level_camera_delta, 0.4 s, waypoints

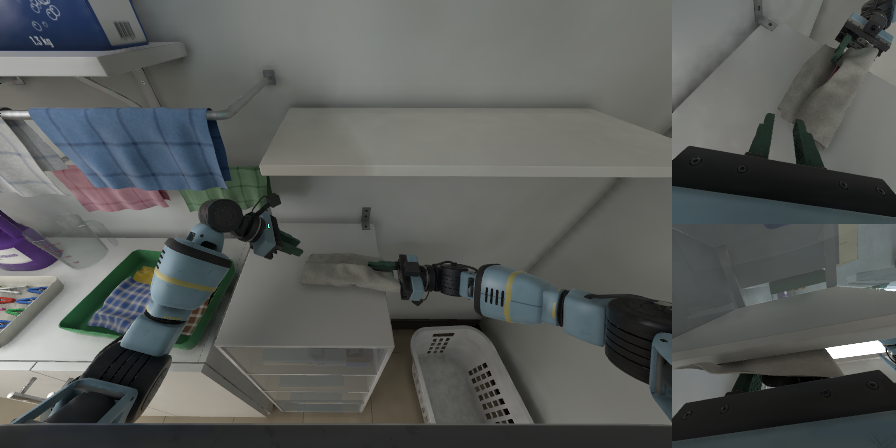R 96 503 346, -100 0 9, -9 1 -100, 47. L -107 457 401, 64 74 22, 33 0 -94, 26. Base. Head 0 43. Camera 1398, 0 68 73, 100 0 0

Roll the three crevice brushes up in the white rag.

R500500500500500500500 L532524517499509504500 B500500500 E499500
